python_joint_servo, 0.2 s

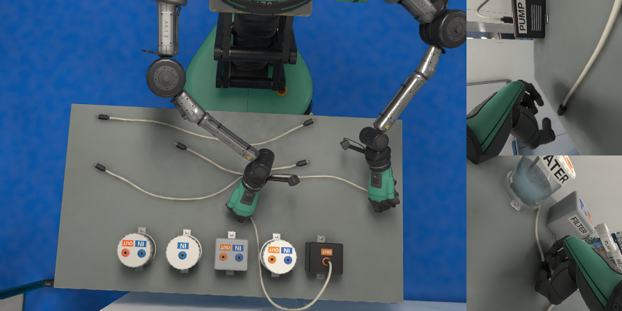R joints 75 7 -97 63 36 -74 78, 590 -26 -2, -5 -22 -97, 98 -19 0, 6, tips 18 32 105, 18 62 107, 6 44 68, -10 41 60, -21 40 54. L joints 36 61 -54 100 3 -58 23, 554 402 44, 23 69 -68, -95 31 0, 14, tips 17 -26 106, 17 -67 108, 6 -43 74, -10 -40 66, -22 -39 60. Torso joints 282. Base. Camera 677 -68 1474, -15 1 -99, -5 100 2
right.servo_j([1.305, 0.126, -1.700, 1.096, 0.622, -1.298, 1.358])
right.gripper.move(0.006)
right.move_thumb(0.018, 0.032, 0.105)
right.move_index(0.018, 0.062, 0.107)
right.move_middle(0.006, 0.044, 0.068)
right.move_ring(-0.010, 0.041, 0.060)
right.move_little(-0.021, 0.040, 0.054)
left.servo_j([0.634, 1.061, -0.938, 1.749, 0.059, -1.010, 0.403])
left.gripper.move(0.014)
left.move_thumb(0.017, -0.026, 0.106)
left.move_index(0.017, -0.067, 0.108)
left.move_middle(0.006, -0.043, 0.074)
left.move_ring(-0.010, -0.040, 0.066)
left.move_little(-0.022, -0.039, 0.060)
torso.move(0.282)
base.move(0.000, 0.000, 0.000)

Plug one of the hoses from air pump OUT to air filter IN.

right.servo_j([1.294, 0.089, -1.685, 1.038, 0.624, -1.342, 1.405])
right.gripper.move(0.005)
right.move_thumb(0.017, 0.032, 0.106)
right.move_index(0.018, 0.060, 0.107)
right.move_middle(0.006, 0.044, 0.070)
right.move_ring(-0.010, 0.040, 0.062)
right.move_little(-0.021, 0.039, 0.056)
left.move_thumb(0.018, -0.026, 0.107)
left.move_index(0.017, -0.068, 0.108)
left.move_ring(-0.010, -0.041, 0.066)
left.move_little(-0.021, -0.039, 0.060)
